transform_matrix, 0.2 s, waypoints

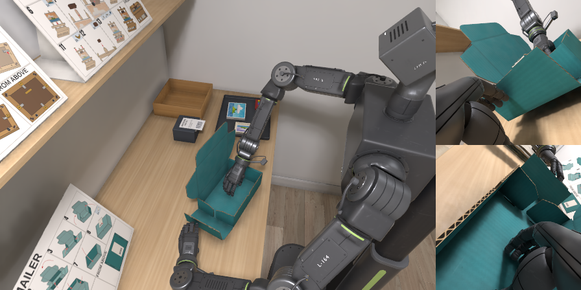R 453 -29 815, 2 0 -100, 23 97 1, 51, tips 13 8 104, 18 72 105, 3 70 105, -10 71 102, -23 73 92. L 504 257 846, 22 -57 -79, -29 74 -61, 81, tips 13 8 104, 18 -87 105, 3 -87 106, -10 -88 102, -23 -83 88. Base. Camera 252 688 1763, 27 -68 -69, -93 -38 1
right matrix: -0.974 0.225 0.024 0.453 0.225 0.974 0.000 -0.029 -0.023 0.005 -1.000 0.815; gripper: 0.051; thumb: 0.013 0.008 0.104; index: 0.018 0.072 0.105; middle: 0.003 0.070 0.105; ring: -0.010 0.071 0.102; little: -0.023 0.073 0.092
left matrix: -0.932 -0.291 0.218 0.504 -0.364 0.737 -0.569 0.257 0.006 -0.609 -0.793 0.846; gripper: 0.081; thumb: 0.013 0.008 0.104; index: 0.018 -0.087 0.105; middle: 0.003 -0.087 0.106; ring: -0.010 -0.088 0.102; little: -0.023 -0.083 0.088
base: 0.000 0.000 0.000

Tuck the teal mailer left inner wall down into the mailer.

right matrix: -0.974 0.227 0.019 0.451 0.227 0.974 0.002 -0.032 -0.018 0.007 -1.000 0.802; gripper: 0.054; thumb: 0.017 0.005 0.105; index: 0.018 0.073 0.106; middle: 0.003 0.069 0.106; little: -0.023 0.073 0.091
left matrix: -0.932 -0.257 0.256 0.498 -0.363 0.644 -0.674 0.226 0.009 -0.721 -0.693 0.850; index: 0.018 -0.087 0.106; ring: -0.010 -0.087 0.102; little: -0.024 -0.086 0.087
